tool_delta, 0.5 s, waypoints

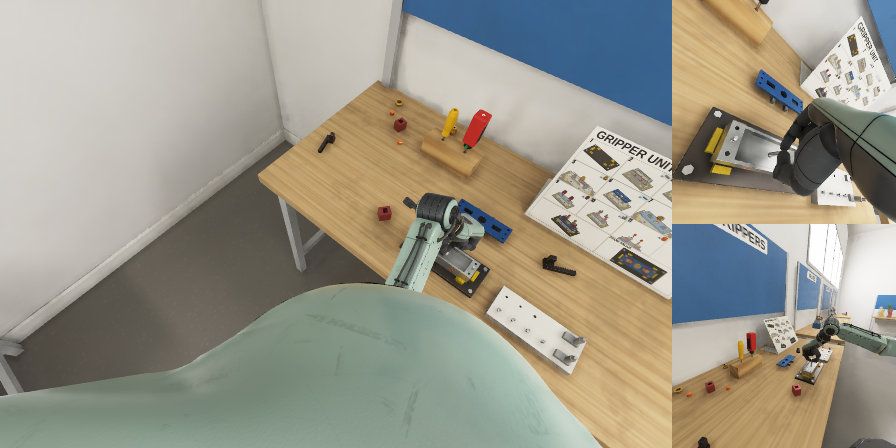R 319 819 402, 5 97 -22, 86 7 50, 0, tips 22 43 129, 25 64 131, 8 54 76, -13 51 67. Base. Camera 887, 0 86 51, 100 0 0

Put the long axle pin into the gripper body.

R502502510t501506497i501493496m500500500r500500500 B500500500
